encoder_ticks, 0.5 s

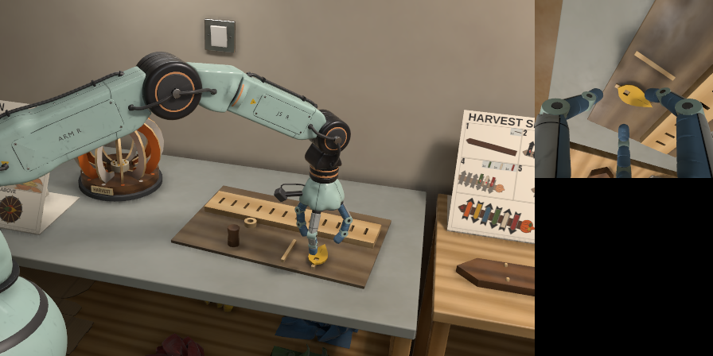R joints 51 61 53 5 62 -48, 418 -523 77, 0 0 -100, 100 -7 0, 68, tips 0 -42 147, 36 21 147, -36 21 147. Torso joints 307. Base. Camera -774 -700 831, 86 22 -45, 26 -97 3
2623,2747,2657,2103,2749,1497,68,0,-42,147,36,21,147,-36,21,147,307,0,0,2048

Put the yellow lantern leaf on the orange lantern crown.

2623,2757,2656,2102,2738,1501,68,0,-42,147,36,21,147,-37,21,147,307,0,0,2048
